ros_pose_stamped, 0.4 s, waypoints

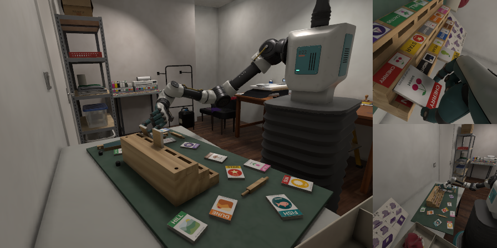R 615 -384 143, 93 0 -38, -2 100 -5, 34, tips 15 12 124, 15 78 126, 6 45 62, -10 43 56, -22 42 51. Base. Camera 963 324 387, -59 -75 -29, -78 63 -4
pose: {position: {x: 0.6147, y: -0.3841, z: 0.1428}, orientation: {x: -0.024, y: 0.829, z: -0.015, w: 0.558}}
gripper: {position: 0.0343}
thumb: {thumb_x: 0.0150, thumb_y: 0.0123, thumb_z: 0.1242}
index: {index_x: 0.0150, index_y: 0.0779, index_z: 0.1255}
middle: {middle_x: 0.0060, middle_y: 0.0452, middle_z: 0.0624}
ring: {ring_x: -0.0102, ring_y: 0.0431, ring_z: 0.0561}
little: {little_x: -0.0220, little_y: 0.0420, little_z: 0.0506}
base: {forward: 0.0000, left: 0.0000, turn_left: 0.000}

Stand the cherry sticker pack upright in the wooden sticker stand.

pose: {position: {x: 0.5953, y: -0.3875, z: 0.1361}, orientation: {x: -0.016, y: 0.829, z: -0.009, w: 0.558}}
gripper: {position: 0.0188}
thumb: {thumb_x: 0.0168, thumb_y: 0.0283, thumb_z: 0.1223}
index: {index_x: 0.0158, index_y: 0.0627, index_z: 0.1234}
middle: {middle_x: 0.0060, middle_y: 0.0444, middle_z: 0.0629}
ring: {ring_x: -0.0097, ring_y: 0.0419, ring_z: 0.0567}
little: {little_x: -0.0216, little_y: 0.0420, little_z: 0.0505}
base: {forward: -0.0001, left: 0.0000, turn_left: 0.000}
